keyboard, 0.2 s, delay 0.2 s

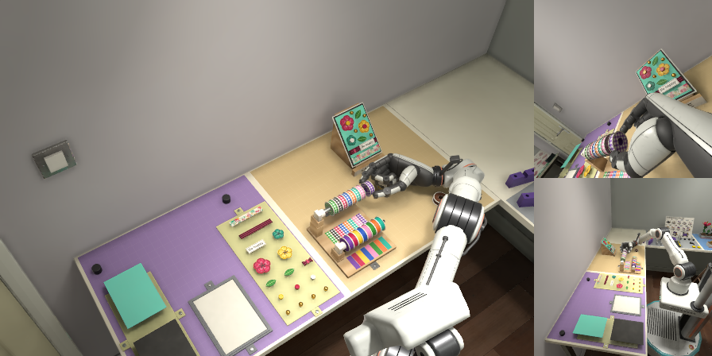R 311 1248 1010, -83 14 -53, -54 0 84, 24, tips 21 35 176, 21 96 178, 9 64 89, -14 61 80, -31 59 72. Base. Camera 2147, 0 77 64, 100 0 0

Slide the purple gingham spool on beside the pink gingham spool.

> a12 s7 x15
